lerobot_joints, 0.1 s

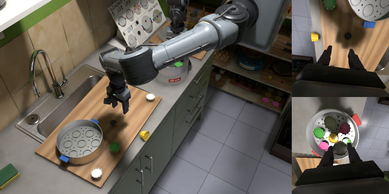R joints 87 11 -111 109 -71 -9 79, 349 -19 187, 0 0 -100, -95 -30 1, 44. L joints 90 68 -123 103 -58 -7 30, 390 420 140, 0 0 -100, 100 -6 0, 53. Torso joints 666. Base. Camera -164 1062 1138, 36 -56 -74, -85 -53 -1
{"right_j1.pos": 87.2, "right_j2.pos": 11.2, "right_j3.pos": -110.7, "right_j4.pos": 108.7, "right_j5.pos": -70.8, "right_j6.pos": -9.0, "right_j7.pos": 78.9, "right_grip.pos": 47, "left_j1.pos": 89.7, "left_j2.pos": 68.0, "left_j3.pos": -122.9, "left_j4.pos": 103.4, "left_j5.pos": -57.7, "left_j6.pos": -7.2, "left_j7.pos": 29.9, "left_grip.pos": 56, "t1.pos": 665.6, "forward.pos": 0.0, "left.pos": 0.0, "turn_left.pos": 0.0}

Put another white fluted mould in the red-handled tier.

{"right_j1.pos": 87.8, "right_j2.pos": 4.5, "right_j3.pos": -111.2, "right_j4.pos": 102.3, "right_j5.pos": -69.5, "right_j6.pos": -6.8, "right_j7.pos": 81.0, "right_grip.pos": 36, "left_j1.pos": 90.0, "left_j2.pos": 73.0, "left_j3.pos": -124.1, "left_j4.pos": 96.4, "left_j5.pos": -56.3, "left_j6.pos": -3.4, "left_j7.pos": 22.5, "left_grip.pos": 56, "t1.pos": 666.4, "forward.pos": 0.0, "left.pos": 0.1, "turn_left.pos": 0.0}
